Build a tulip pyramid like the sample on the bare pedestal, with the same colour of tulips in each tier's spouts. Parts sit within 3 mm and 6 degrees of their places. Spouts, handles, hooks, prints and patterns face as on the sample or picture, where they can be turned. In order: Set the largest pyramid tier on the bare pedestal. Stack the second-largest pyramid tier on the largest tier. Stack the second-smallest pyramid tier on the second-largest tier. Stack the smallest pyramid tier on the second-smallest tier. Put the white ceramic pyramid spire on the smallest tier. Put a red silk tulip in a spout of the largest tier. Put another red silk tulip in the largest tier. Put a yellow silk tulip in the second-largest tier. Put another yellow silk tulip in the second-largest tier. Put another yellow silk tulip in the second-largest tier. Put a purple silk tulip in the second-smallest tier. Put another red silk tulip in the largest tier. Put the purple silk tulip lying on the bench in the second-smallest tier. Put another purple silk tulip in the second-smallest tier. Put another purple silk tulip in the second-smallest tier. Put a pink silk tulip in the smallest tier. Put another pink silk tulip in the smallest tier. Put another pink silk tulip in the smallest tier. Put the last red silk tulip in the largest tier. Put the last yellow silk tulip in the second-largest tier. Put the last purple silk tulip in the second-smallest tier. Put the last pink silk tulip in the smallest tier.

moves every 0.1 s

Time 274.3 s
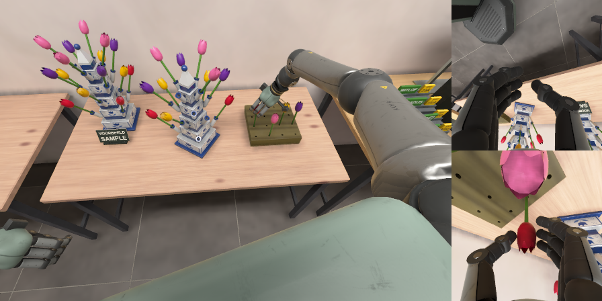C555 R539664423467591524441500419030t500475645i523522647m500523647r477522647e576571336 L390640273521596517412511546014t500516645i523485646m500485647r477485647e358553191 E481555

R500497499t500503499m500498499r500499499
R500490499t500503498i500500499m500497498
R500482498m500496498r500500499
R501472498t500505499i500497500m500493499r500497500
R499466496i500498500
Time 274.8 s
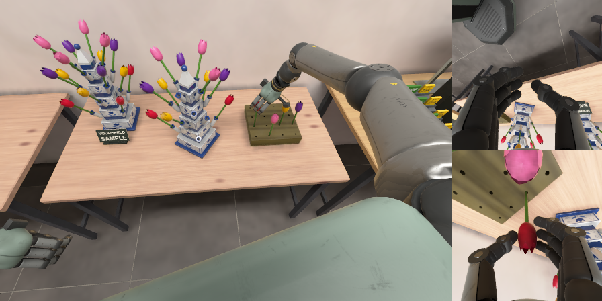C555 R539659423467591524441500419029t500477644i523520646m500523647r477520646e580568336 L390640273521596517412511546014t500516645i523485646m500485647r477485647e358553191 E481555

R490465486502500501500
R480467475505501502500
R473473467507501502500i500499500m500493498
R468480463508501502500
R465485461508501503500
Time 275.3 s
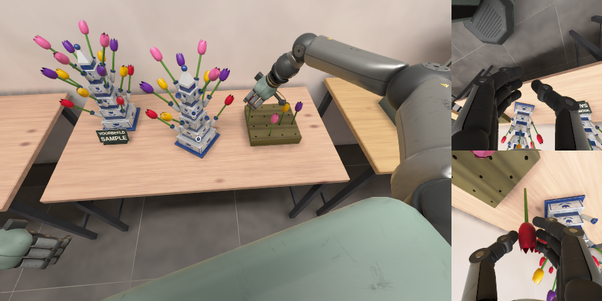C555 R527642411466588534440507421027t500477645i523518646m500522647r477517646e597564329 L390640273521596517412511546014t500516645i523485646m500485647r477485647e358553191 E481555

R465488460508501503500
R464488460508501503500
R465488461508501502500
R466489460508502502500
R465489461509502503500
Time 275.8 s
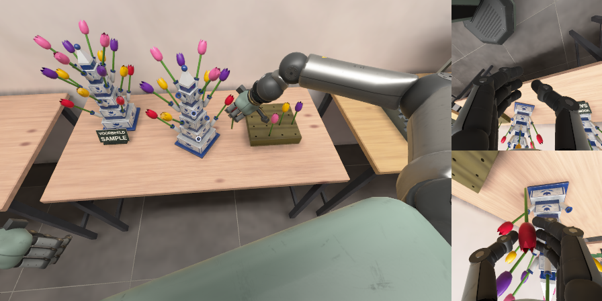C555 R508636390464580548437517425027t500477645i523518646m500522647r477517646e602567325 L390640273521596517412511546014t500516645i523485646m500485647r477485647e358553191 E481555

R465489460508501503500
R466489461508501502500
R466489462508501502500e479506512
R466491462508501502500
R466492464508501503500
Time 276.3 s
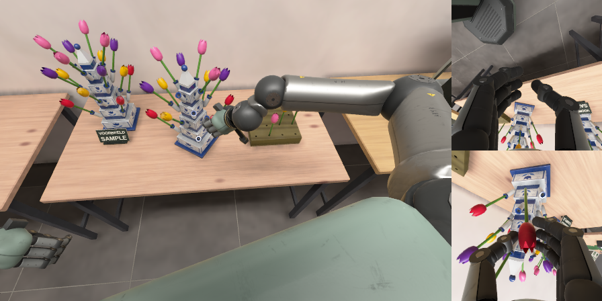C555 R490630372462571560434525429027t500478645i523518646m500522647r477517646e593571329 L390640273521596517412511546014t500516645i523485646m500485647r477485647e358553191 E481555

R469496468508501502500
R477502479506501501500
R485506490503501501500
R494504496
hold
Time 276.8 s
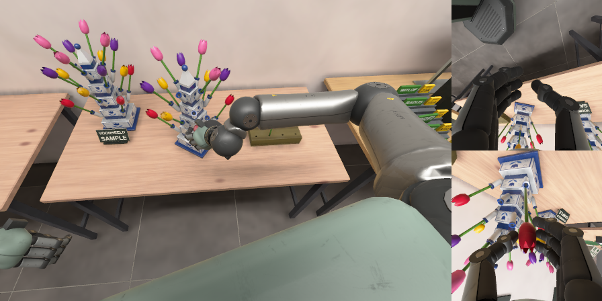C555 R477630360462563567432530433027t500478645i523518646m500522647r477517646e582577333 L390640273521596517412512546014t500516645i523485646m500485647r477485647e359553191 E481555

hold
hold
R499505503501499502500e507493499
R498511508501499503500
R500512510501499502500
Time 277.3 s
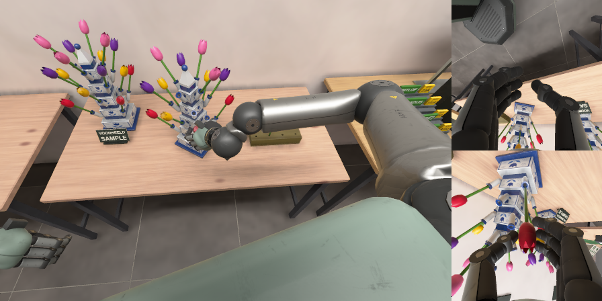C555 R476633362460562567432529433027t500478645i523518646m500522647r477517646e584575333 L390640273521596517412511546014t500516645i523485646m500485647r477485647e359553191 E481555

R500511508501499502500
R500509505
R500507504
R500506504
R500506503
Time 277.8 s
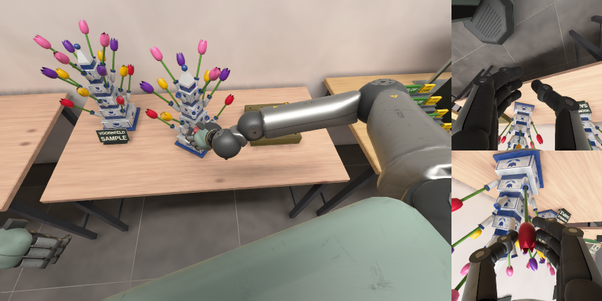C555 R476638366458561568432529432027t500478645i523518646m500522647r477517646e585575332 L390640273521596517412511546014t500516645i523485646m500485647r477485647e358553191 E481555

hold
R501500500
hold
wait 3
R502500500
hold
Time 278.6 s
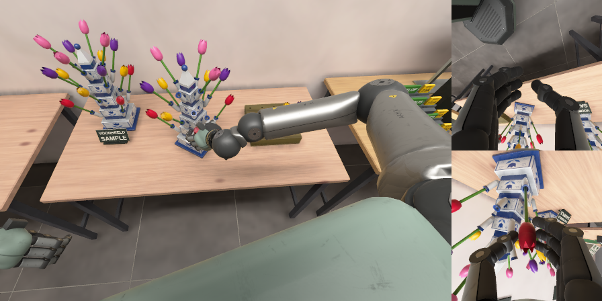C555 R476639366458561568432529432027t500478645i523518646m500522647r477517646e585575332 L390640273521596517412511546014t500516645i523485646m500485647r477485647e359553191 E481555

hold
hold
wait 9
R500505502
R499511505
R499513506
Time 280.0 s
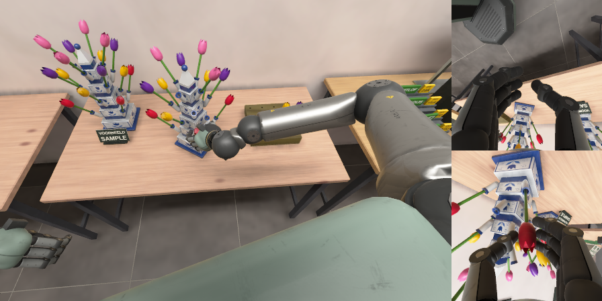C555 R475643368458561568432529432027t500478645i523518646m500522647r477517646e584575333 L390640273521596517412511546014t500516645i523485646m500485647r477485647e358553191 E481555

R499512506
R500510505
R501508504
R501504501
hold
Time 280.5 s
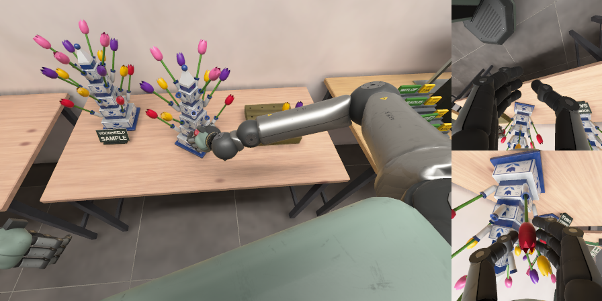C555 R475647370458561568432529432027t500478645i523518646m500522647r477517646e582577333 L390640273521596517412511546014t500516645i523485646m500485647r477485647e359553191 E481555

hold
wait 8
Rt500502500m500496499
Rt500499500m500499500
Ri500501500m500501500r500501500
Rm500501500
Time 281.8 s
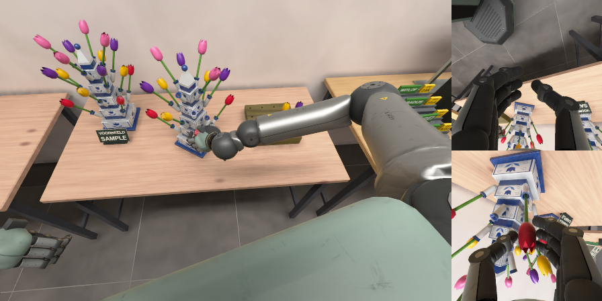C555 R475647370458561568432529432030t500476645i523518646m500523647r477518646e582577333 L390640273521596517412511546014t500516645i523485646m500485647r477485647e359553191 E481555

Rt500499500i500502500m500501500r500502500
Ri500502500m500501500r500502500
Rt500495500i500506500m500505500r500506500
Rt500492500i500510500m500507499r500510500
Rm500505499r500509500
Rt500496500
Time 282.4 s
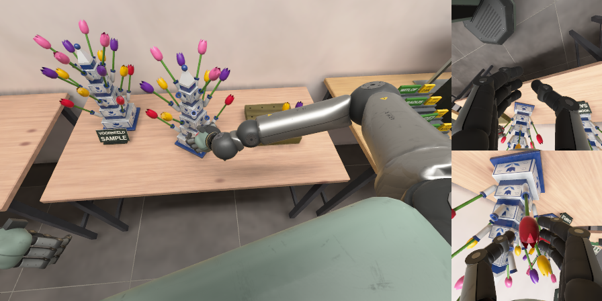C555 R475647370458561568432529432042t500470645i523527646m500529647r477527646e582577333 L390640273521596517412511546014t500516645i523485646m500485647r477485647e359553191 E481555

hold
hold
Ri500501500r500501500
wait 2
R502492495e501496501
R504483491e504493501
R509475488
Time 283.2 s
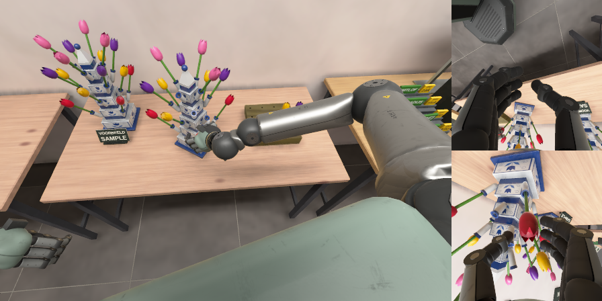C555 R475645369458561568432529432044t500469645i523530646m500530647r477530646e583575333 L390640273521596517412511546014t500516645i523485646m500485647r477485647e359553191 E481555

R515472489498500499500
R528479502496500499500
R541491517494501499500
R547499525493502498500
R546503528493501498500
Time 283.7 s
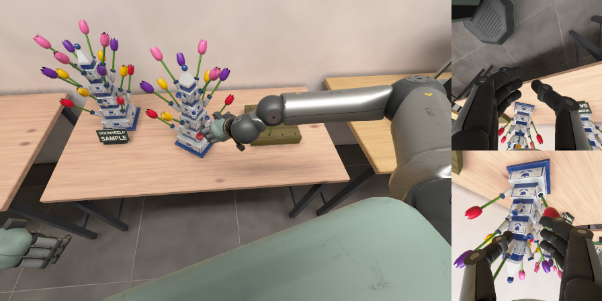C555 R489635371460566564432525431044t500469645i523530646m500530647r477530646e598569327 L390639273521596517412511546014t500516645i523485646m500485647r477485647e359553192 E481555

R545504529493501498500e526483487
R544504528493501499500
R544505528493501499500
R545505528493501498500
R545504529493501498500
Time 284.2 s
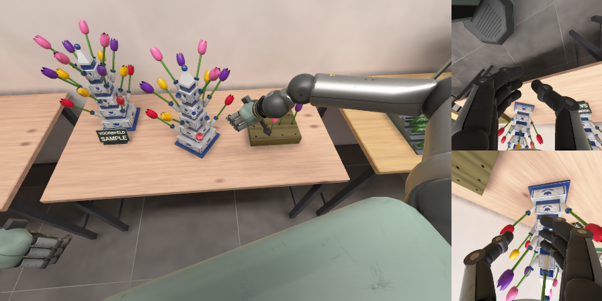C555 R513639386463575555431518430044t500469645i523530646m500530647r477530646e610563320 L390640273521596517412511546014t500516645i523485646m500485647r477485647e358553191 E481555

R544505528493501498500
R544505528493502498500
R544505528493502498500
R544505528494501498500e498494503
R543504528494501499500
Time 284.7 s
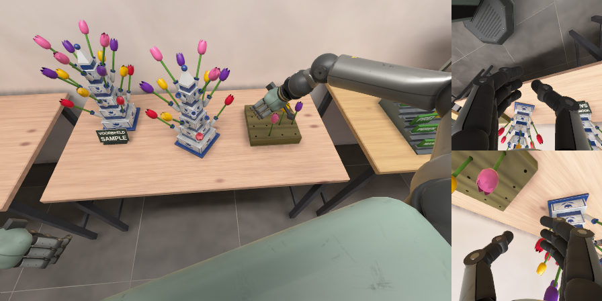C555 R540642403467583544430510429044t500469645i523530646m500530647r477530646e612560318 L390640273521596517412511546014t500516645i523485646m500485647r477485647e358553191 E481555

R544504529493501498500
R544506528493501498500
R544507528493501498500
R543510528494502498500
R538515525494502498500
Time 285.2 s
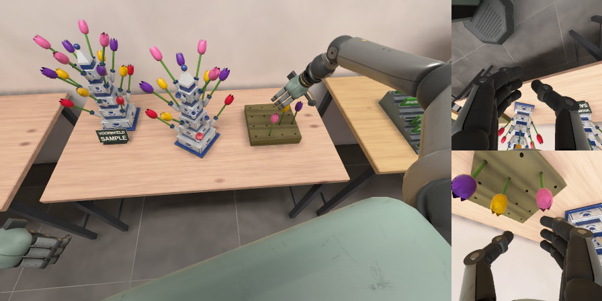C555 R563646419470589533429502430044t500469645i523530646m500530647r477530646e604560325 L390639273521596517412511546014t500516645i523485646m500485647r477485647e358553191 E481555

R534522521495501498500
R522527513497501499500e463511519
R509530504
R503527500
R502522498
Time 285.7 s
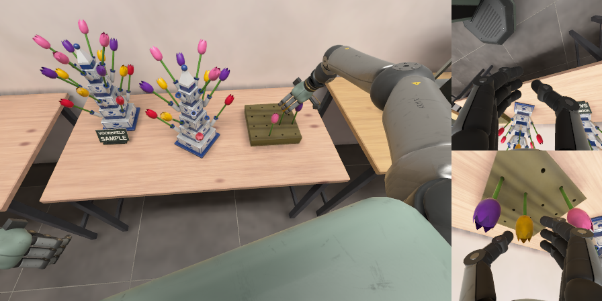C555 R573661425471591529428499430044t500469645i523530646m500530647r477530646e589566332 L390639273521596517412511546014t500516645i523485646m500485647r477485647e358553191 E481555

R502512498
hold
hold
hold
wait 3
R499498498
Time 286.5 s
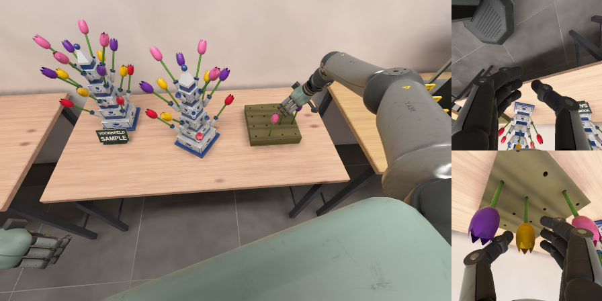C555 R573664425471591529428500431044t500469645i523530646m500530647r477530646e587569333 L390639273521596517412511546014t500516645i523485646m500485647r477485647e358553191 E481555

hold
hold
hold
R501500500t500503500i500498500m500497500r500498500
R502500501t500507500i500494500m500493500r500494500
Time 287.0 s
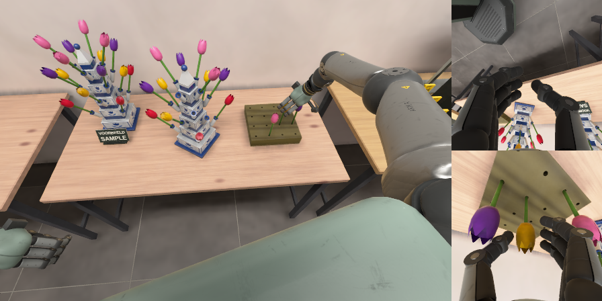C555 R573664425471591529428500431042t500470645i523529646m500529647r477529646e587569333 L390639273521596517412511546014t500516645i523485646m500485647r477485647e358553191 E481555

Rt500510500i500491500m500490500r500491500
R501499499t500511500i500489500m500489500r500489500
Rt500502500i500500501m500499500r500500501
R500497499t500503499i500502500m500499499r500502500
R500491498t500504498i500502499m500497498r500502499
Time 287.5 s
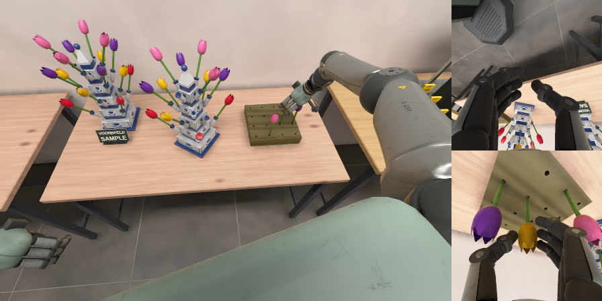C555 R574663426471591529428500431030t500477645i523523646m500524647r477523647e586569333 L390639273521596517412511546014t500516645i523485646m500485647r477485647e358553191 E481555

R500482498t500506498i500497499m500494498r500497499
R501472498
R498465497
R489462491501499502500
R478462485503499504500m500493499
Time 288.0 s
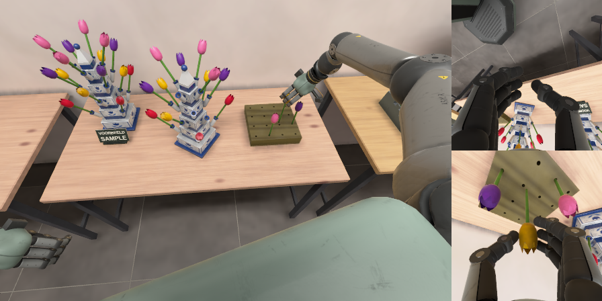C555 R570647423470590530428499430028t500478644i523520646m500524647r477520646e596560330 L390639273521596517412511546014t500516645i523485646m500485647r477485647e358553191 E481555

R469466480504499505500
R464471477504499506500
R460474476505499507500
R459477475505498507500
R459478474505498507500
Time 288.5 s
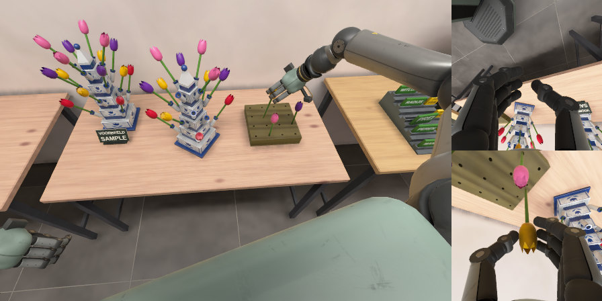C555 R552634413461584537430498429027t500478644i523520646m500523647r477520646e611557319 L390639273521596517412511546014t500516645i523485646m500485647r477485647e358553191 E481555

R460479475504498508500
R459478475505498508500e509497492
R459478475505499507500e507496493
R459478475505499507500
R460480475504498507500
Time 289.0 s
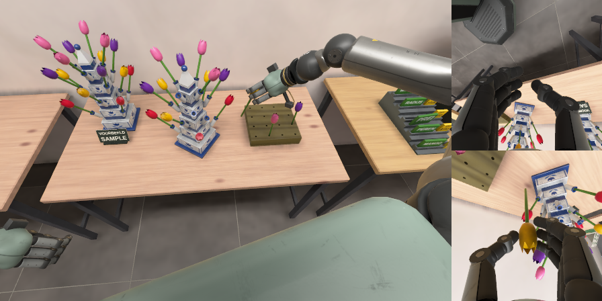C555 R527621399448574544432496427027t500478644i523520646m500523647r477520646e616556314 L390640273521596517412511546014t500516645i523485646m500485647r477485647e358553191 E481555

R460479475505498507500
R460480475505498507500
R460483477505499507500
R463488481504499506500
R472496488503499505500
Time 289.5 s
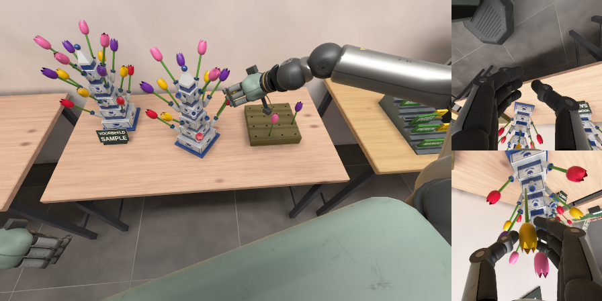C555 R505613388439563548434494425027t500478644i523520646m500523647r477520646e615558316 L390640273521596517412511546014t500516645i523485646m500485647r477485647e358553192 E481555

R481502494e491503508
R491503497
hold
hold
hold
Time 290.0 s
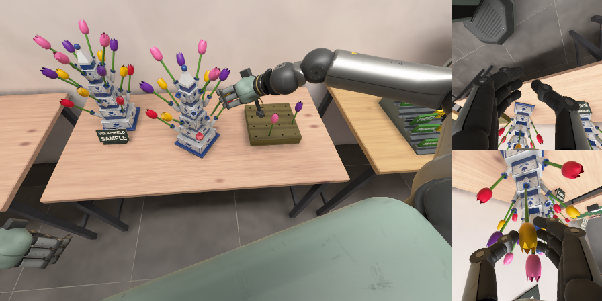C555 R501614387438562549434494425027t500478644i523520646m500523647r477520646e613558317 L390640273521596517412511546014t500516645i523485646m500485647r477485647e358553191 E481555

hold
hold
R501500500
R501500500
hold
hold
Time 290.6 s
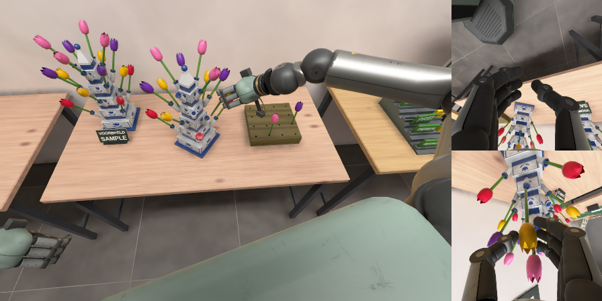C555 R502614387438562549434494425027t500478644i523520646m500523647r477520646e613558317 L390640273521596517412511546014t500516645i523485646m500485647r477485647e358553191 E481555

R499505501501499503500
R498511504501499505500
R498513504501499504500
R497511503
R496509502500500501500
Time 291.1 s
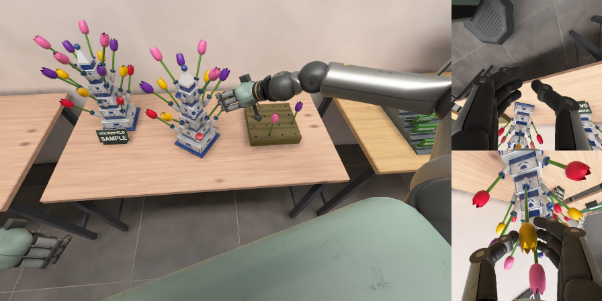C555 R500620389435558548436491424027t500478644i523520646m500523647r477520646e613562317 L390640273521596517412511546014t500516645i523485646m500485647r477485647e358553191 E481555

R496507501
R497506501
R498505501
R499503500
hold
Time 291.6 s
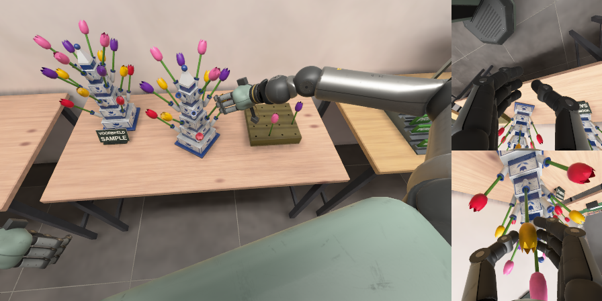C555 R498623390434558548436491424027t500478644i523520646m500523647r477520646e611564319 L390640273521596517412511546014t500516645i523485646m500485647r477485647e358553191 E481555

hold
hold
R498504501
R495510502
R493514503
R494513503
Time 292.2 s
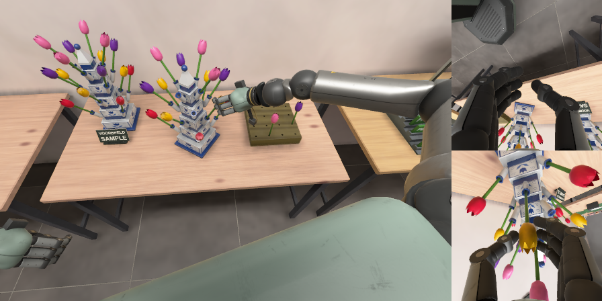C555 R497626391434558548436491424027t500478644i523520646m500523647r477520646e609566320 L390640273521596517412511546014t500516645i523485646m500485647r477485647e358553191 E481555

R495510502
R497507501
R499504500
hold
hold
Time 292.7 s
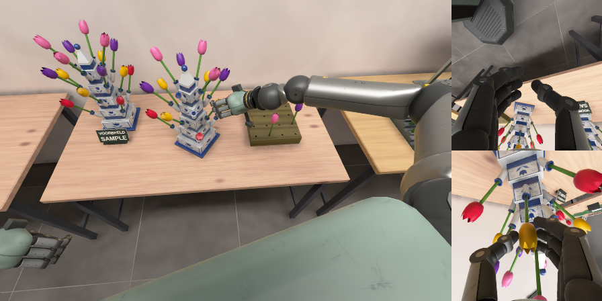C555 R494631392434558548436491424027t500478644i523520646m500523647r477520646e606568321 L390640273521596517412511546014t500516645i523485646m500485647r477485647e358553191 E481555

hold
Rt500502500m500497499
Rt500499500m500499500
Ri500501500m500501500r500501500
hold
Rt500499500i500502500m500501500r500502500
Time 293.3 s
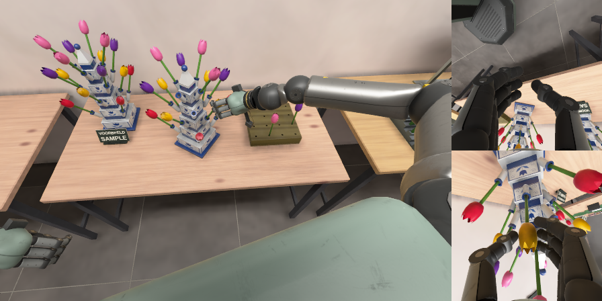C555 R494631392434558548436491424030t500477645i523520646m500524647r477520646e607568321 L390640273521596517412511546014t500516645i523485646m500485647r477485647e358553191 E481555

Ri500502500m500501500r500502500
Rt500494500i500505500m500505500r500505500
Rt500492500i500508501m500506500r500508501
hold
Rm500502499
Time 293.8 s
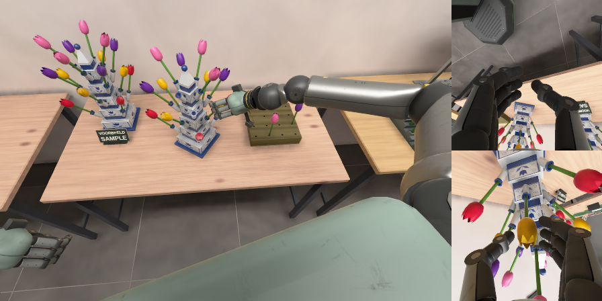C555 R494631392434558548436491424042t500470645i523527646m500530647r477527646e607568321 L390640273521596517412511546014t500516645i523485646m500485647r477485647e358553191 E481555

Ri500502500r500502500
hold
Ri500501500r500501500
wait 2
R504492497
R509483495
R515475494500501500500
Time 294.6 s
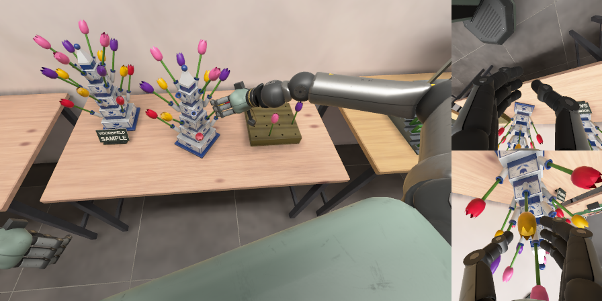C555 R497626391435558549436491424044t500468645i523529646m500530646r477529647e609566320 L390640273521596517412511546014t500516645i523485646m500485647r477485647e358553191 E481555

R522473494499501499500
R534483502497503497500e516482489
R544497511496505495500
R547507517495506494500
R547512519494506494500
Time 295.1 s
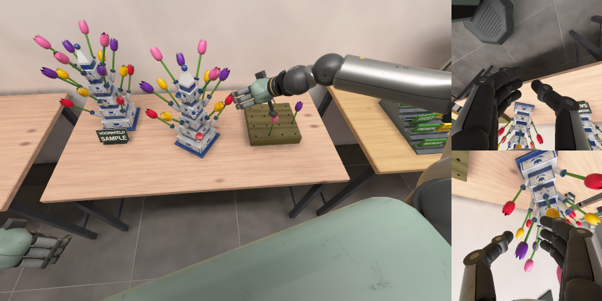C555 R518623396443566549429491430044t500468645i523529646m500530646r477529647e617559314 L390639273521596517412511546014t500516645i523485646m500485647r477485647e358553192 E481555

R546513519494506494500
R546514519494506494500
R545514519495506494500
R544514519495506494500
R545514519494507494500
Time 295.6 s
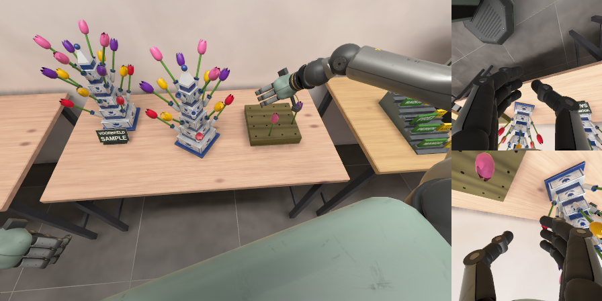C555 R543631407456577547421492440044t500468645i523529646m500530646r477529647e618558312 L390639273521596517412511546014t500516645i523485646m500485647r477485647e358553191 E481555

R544514519494507494500e494496507
R544514519495506494500
R544513519495506494500
R545514518494506493500
R545515519495506493500
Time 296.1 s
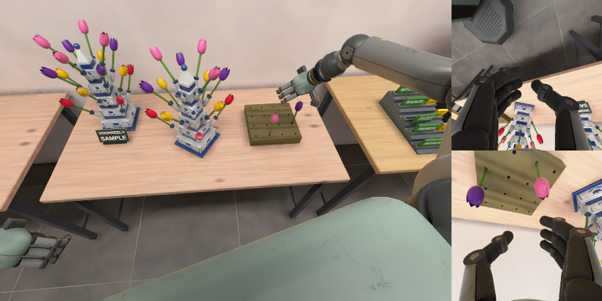C555 R568639417471586543414495450044t500468645i523529646m500530646r477529647e614557317 L390639273521596517412511546014t500516645i523485646m500485647r477485647e358553191 E481555

R544516519495506494500
R543519518495507494500
R539523517495506494500
R532529514496505495500
R519532507498503497500
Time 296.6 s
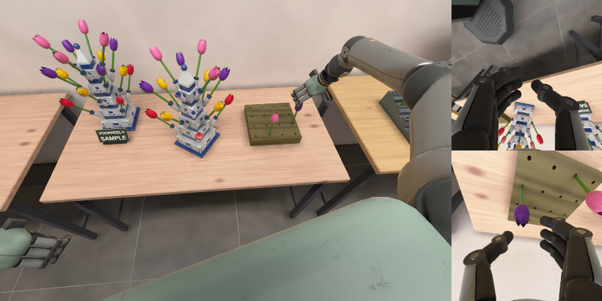C555 R587650425482591537409499458044t500468645i523529646m500530646r477529647e601561326 L390639273521596517412511546014t500516645i523485646m500485647r477485647e358553191 E481555

R508532502
R502527499
R500520498
R500510498
hold
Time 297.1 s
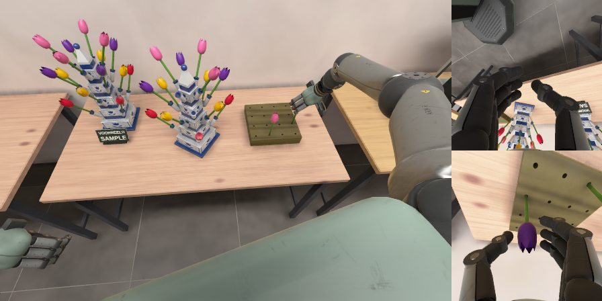C555 R589664426484591537409500459044t500468645i523529646m500530646r477529647e594569329 L390639273521596517412511546014t500516645i523485646m500485647r477485647e358553191 E481555

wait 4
R499498498
hold
hold
hold
R501499498t500503500i500497500m500497500r500497500
R501500498t500507500i500493500m500493500r500493500
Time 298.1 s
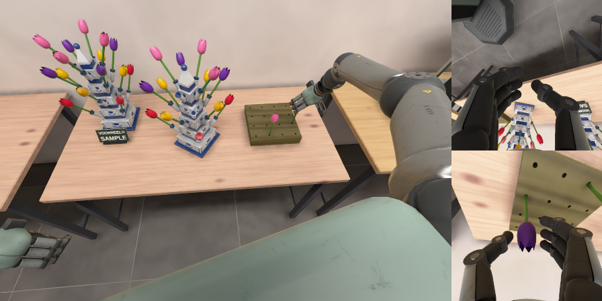C555 R589663426484591537409500459043t500469645i523529646m500530646r477529647e595569329 L390639273521596517412511546014t500516645i523485646m500485647r477485647e358553191 E481555

Rt500510500i500490500m500490500r500490500
Rt500512500i500489500m500489500r500489500
Rt500502500i500499500m500499500r500499500
R500497498t500503498i500501499m500499499r500501499
R500490498t500503498i500502499m500497498r500501499
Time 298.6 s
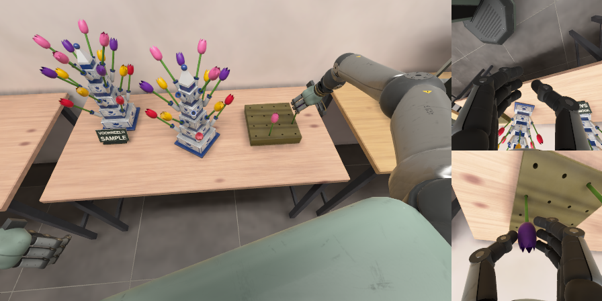C555 R589663426484591537409500459030t500476645i523520646m500524647r477520646e595568329 L390639273521596517412511546014t500516645i523485646m500485647r477485647e358553191 E481555

R500481499t500505499i500497500m500494499r500497500
R500471499i500497500r500497500
R498464497
R490459493502500500500e520478491
R482456488503500501500t500504499i500499500m500494499r500499500
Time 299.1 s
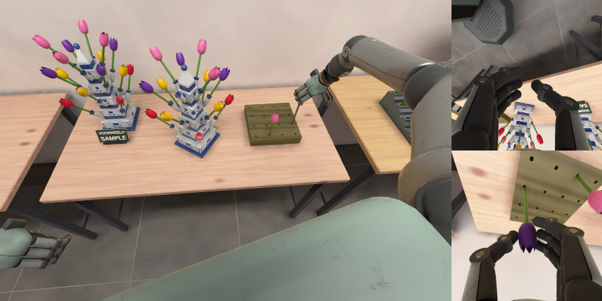C555 R587648425484591538409501459028t500478645i523518646m500523647r477518646e603560325 L390639273521596517412511546014t500516645i523485646m500485647r477485647e358553191 E481555

R475457483503501502500m500493498
R471460481504501501500t500504499
R467461479505501501500
R466463479505500502500
R466464478504500502500
